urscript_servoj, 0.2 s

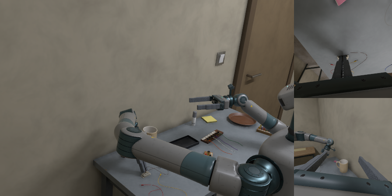R joints 40 52 -22 114 -79 40 -17, 655 -193 252, 53 84 -7, 83 -53 -14, 128. L joints 94 27 -105 70 -61 101 44, 606 201 28, -51 -2 -86, 3 -100 0, 3. Torso joints 579. Camera -280 1054 913, 67 -63 -39, -67 -74 7
servoj([0.6960, 0.9078, -0.3808, 1.9947, -1.3826, 0.7036, -0.3010]) # right
rq_move(0) # right
servoj([1.6427, 0.4683, -1.8330, 1.2299, -1.0640, 1.7611, 0.7654]) # left
rq_move(248) # left
set_torso([0.579])

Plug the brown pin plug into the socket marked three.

servoj([0.6961, 0.9071, -0.3811, 1.9935, -1.3822, 0.7040, -0.3019]) # right
servoj([1.6371, 0.4671, -1.8339, 1.2278, -1.0671, 1.7557, 0.7634]) # left
rq_move(255) # left
